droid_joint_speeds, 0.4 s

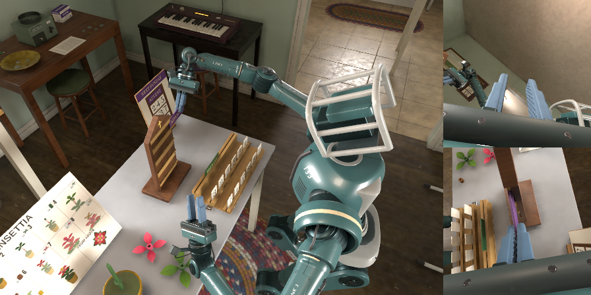R joints 104 24 -89 34 -55 92 -67, 637 -191 1053, 8 57 -82, 99 -14 0, 3. L joints 57 71 -79 111 -125 -71 77, 431 222 1086, 24 -58 78, -82 30 48, 30. Torso joints 297. Base. Camera 212 730 1893, 18 -66 -73, -97 -26 0

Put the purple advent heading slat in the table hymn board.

[-0.01, -0.12, 0.01, -0.04, -0.01, -0.05, 0.06, 0.96, 0.00, 0.00, 0.00, 0.00, 0.00, 0.00, 0.00, 0.73, 0.000, 0.000, 0.000, 0.000]
